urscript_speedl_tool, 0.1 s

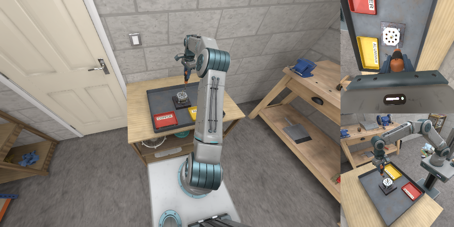R 122 495 735, 0 100 0, -42 0 91, 31. Base. Camera 756, 0 79 61, 100 0 0

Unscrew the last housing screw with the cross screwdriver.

speedl(in_tool([0.001, -0.004, 0.000, 0.00, -0.02, -2.21]), a=5)
rq_move(255)
set_base([0.000, 0.000, 0.00])
